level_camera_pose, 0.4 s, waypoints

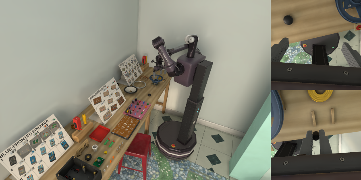R 427 1049 1950, 0 100 1, 49 -1 87, 13. L 280 933 1675, 0 100 0, 71 0 70, 110. Base. Camera 1964, 2 57 82, 100 -3 0
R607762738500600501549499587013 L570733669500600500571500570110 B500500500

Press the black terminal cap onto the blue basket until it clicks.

R601755714500600500533500594000
